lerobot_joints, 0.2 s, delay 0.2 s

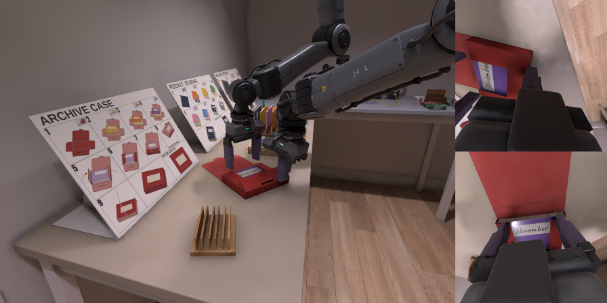R joints -12 1 -29 86 17 -74 69, 293 -90 51, -1 0 -100, -83 -56 1, 94. L joints 0 20 -67 88 -11 -60 -70, 191 2 37, 8 -14 -99, -50 85 -16, 0. Torso joints 743. Base. Camera 351 627 365, -1 -93 -37, -100 3 -4
{"right_j1.pos": -12.4, "right_j2.pos": 1.5, "right_j3.pos": -28.9, "right_j4.pos": 85.8, "right_j5.pos": 16.9, "right_j6.pos": -73.9, "right_j7.pos": 68.6, "right_grip.pos": 100, "left_j1.pos": -0.4, "left_j2.pos": 19.8, "left_j3.pos": -67.2, "left_j4.pos": 88.2, "left_j5.pos": -11.3, "left_j6.pos": -60.0, "left_j7.pos": -70.3, "left_grip.pos": 0, "t1.pos": 743.0, "forward.pos": 0.0, "left.pos": 0.0, "turn_left.pos": 0.0}

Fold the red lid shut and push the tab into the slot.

{"right_j1.pos": -13.1, "right_j2.pos": 3.9, "right_j3.pos": -23.2, "right_j4.pos": 89.9, "right_j5.pos": 7.0, "right_j6.pos": -76.7, "right_j7.pos": 58.7, "right_grip.pos": 47, "left_j1.pos": -0.3, "left_j2.pos": 19.6, "left_j3.pos": -67.4, "left_j4.pos": 87.5, "left_j5.pos": -11.1, "left_j6.pos": -59.7, "left_j7.pos": -70.3, "left_grip.pos": 1, "t1.pos": 742.9, "forward.pos": 0.1, "left.pos": 0.0, "turn_left.pos": 0.0}
